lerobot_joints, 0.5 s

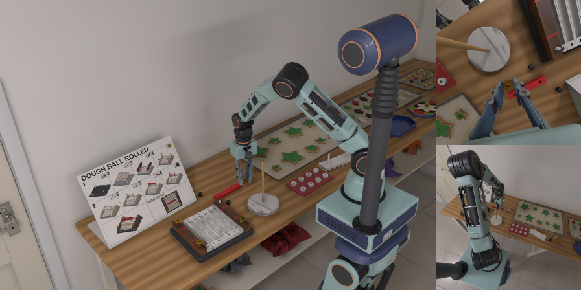R joints -36 41 -28 104 29 41 6, 507 124 93, 1 1 -100, 25 97 1, 25. Torso joints 448. Base. Camera -659 1147 1210, 68 -52 -52, -64 -77 -6
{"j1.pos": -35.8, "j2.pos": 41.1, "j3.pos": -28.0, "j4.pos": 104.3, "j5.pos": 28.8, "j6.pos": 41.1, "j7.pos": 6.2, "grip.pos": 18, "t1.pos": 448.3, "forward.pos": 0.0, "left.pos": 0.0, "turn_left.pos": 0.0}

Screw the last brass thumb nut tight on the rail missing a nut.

{"j1.pos": -31.8, "j2.pos": 32.5, "j3.pos": -17.3, "j4.pos": 101.5, "j5.pos": 12.7, "j6.pos": 47.2, "j7.pos": -30.7, "grip.pos": 9, "t1.pos": 448.2, "forward.pos": 0.0, "left.pos": 0.1, "turn_left.pos": 0.0}
